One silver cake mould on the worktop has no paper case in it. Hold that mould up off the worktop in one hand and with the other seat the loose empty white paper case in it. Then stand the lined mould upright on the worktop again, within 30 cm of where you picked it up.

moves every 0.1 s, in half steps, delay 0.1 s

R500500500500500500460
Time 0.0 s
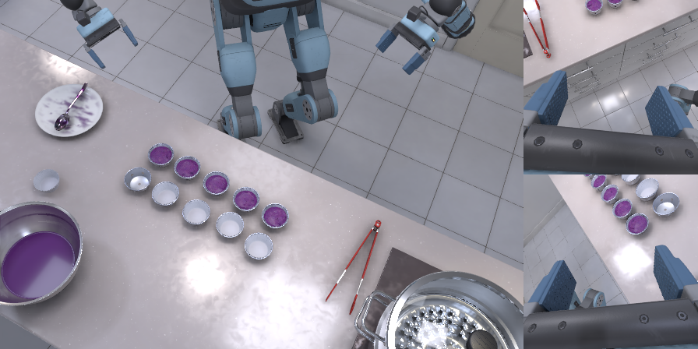C560 R416748479560555443422526443094e364708602 L592733472440565452449516585094e667769552

R488508484501500504460
R472522461503500513460
R458536439504500522460
R447544425504498528464
R442548421505498529500
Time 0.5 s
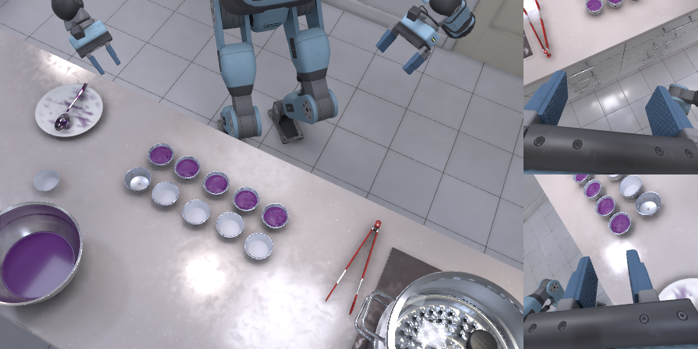C560 R409753469553563444420518443027e363706594 L592733472440565452449516585094e667769552

R440550420506500531500
R440552420506500531500
R442554421503500530500
R443556423503500530500
R441558424505500529500
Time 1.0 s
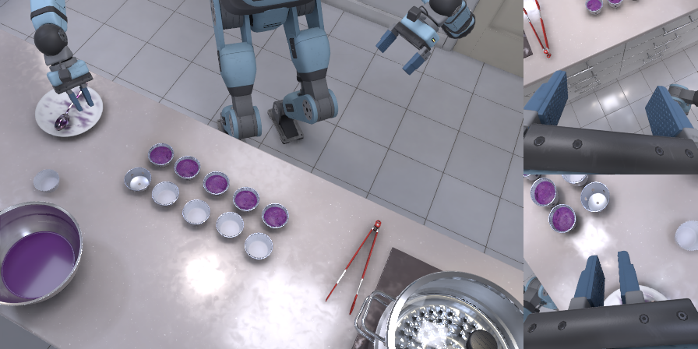C560 R393767447534578448418498442020e362708570 L592733472440565452449516585094e667769552

R442562426505500529500
R447566428504500532500
R450572432504500532500
R452576438503500530500
R461570449502502526500
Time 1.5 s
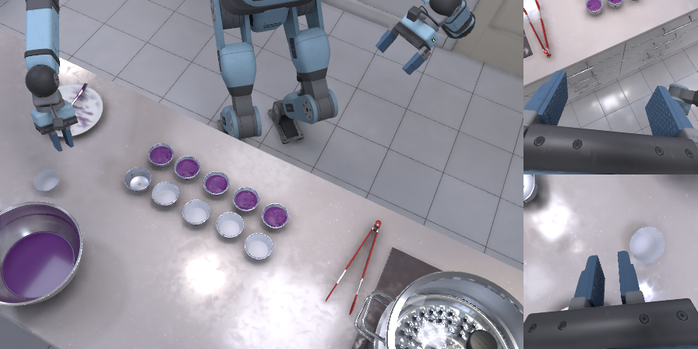C560 R378786428512587453422478441020e363724550 L592733472440565452449516585094e667769552

R473556465502502516500
R485534481502500509500
R495514494
hold
R500498500498500501500
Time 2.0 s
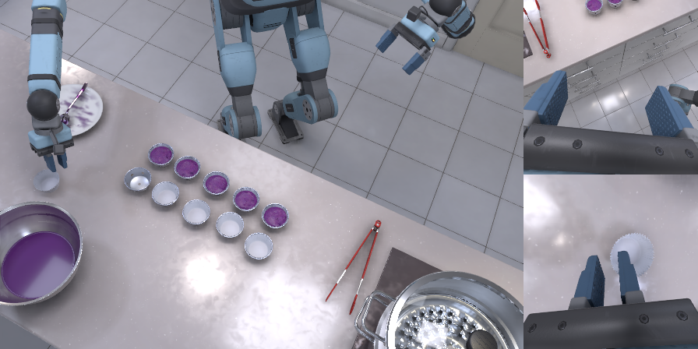C560 R373797421502589454425471441020e366737541 L592733472440565452449516585094e667769552

hold
R500500500
R500510497
R498526494
R495536491
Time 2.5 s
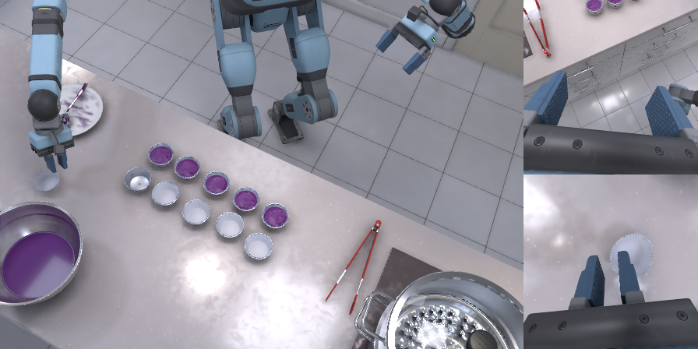C560 R373798421502589454425471441020e366737541 L592732472440565452449516585094e667769552

R494534492
R494526495
R496516498
R499510498
hold
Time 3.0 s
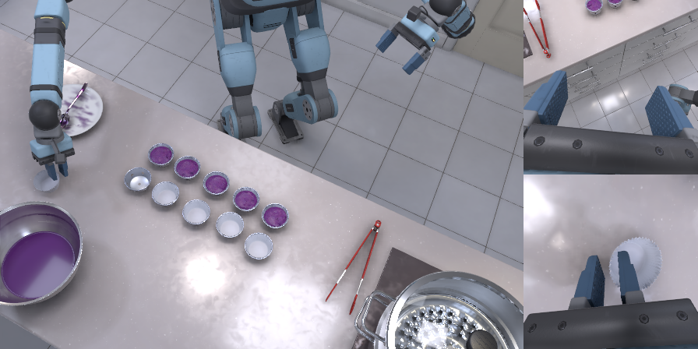C560 R372805420502589454425471441020e367741538 L592732472440565452449516585094e667769552

hold
hold
R500498500500500500480
hold
hold
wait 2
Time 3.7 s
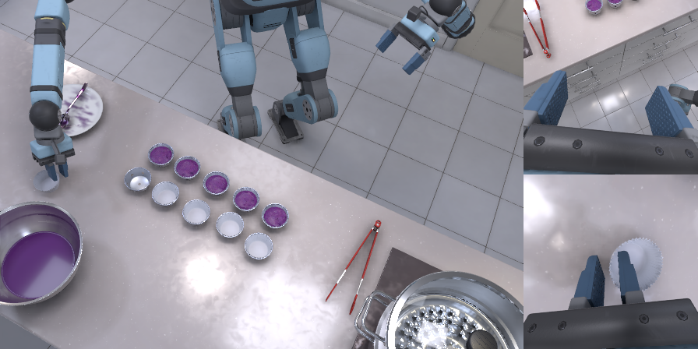C560 R372805419502589454425471441020e367742538 L592733472440565452449516585094e667769552

hold
hold
hold
R500498500
R500484500
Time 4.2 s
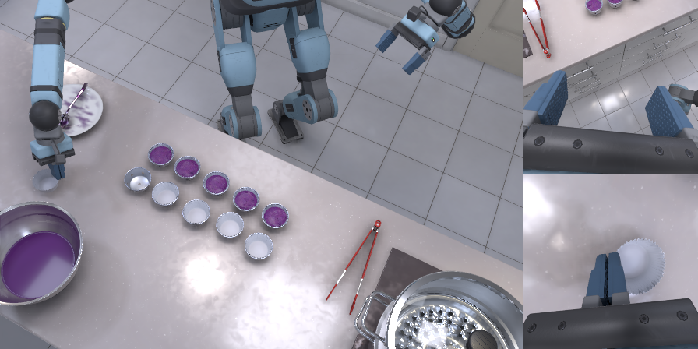C560 R372805419502589454425471441002e367742538 L592733472440565452449516585094e667769552

R500466500
R500448500
R507440502
R530442510500496500500
R559450518500490500500
